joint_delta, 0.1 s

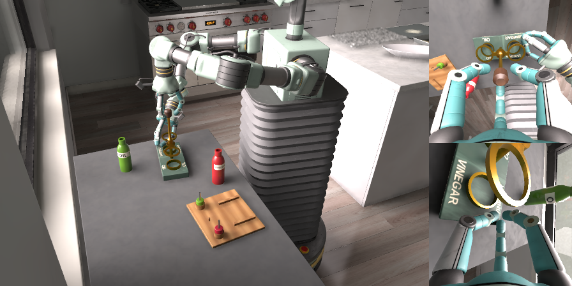R joints 88 22 -117 94 -146 22 -70, 590 52 42, 43 65 -63, 90 -22 39, 9, tips 0 -12 146, 11 6 147, -11 7 147. L joints 110 27 -101 82 -108 110 -44, 553 148 232, 0 0 -100, 46 -89 0, 41, tips 0 29 147, 24 -14 146, -25 -15 146. Torso joints 384. Base. Camera 623 1353 880, -17 -82 -55, -98 20 0

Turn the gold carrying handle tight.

R496498496493500502499504t500494503i500500500m500500500 L479501536498461535871499t500500500i500500500m500500499 B500500500
